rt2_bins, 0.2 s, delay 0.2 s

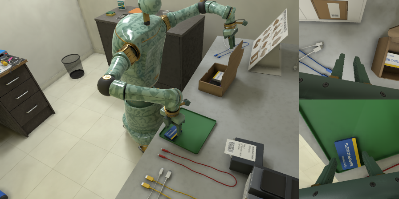R 502 -470 42, -1 1 -100, 96 -28 -1, 60. L 610 248 144, 26 -4 -97, -15 -99 0, 22. Base. Camera 782 -1042 814, -42 62 -66, 87 48 -11

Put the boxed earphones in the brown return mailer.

0 128 128 125 128 128 128 116 128 128 128 128 128 128 203 128 128 128
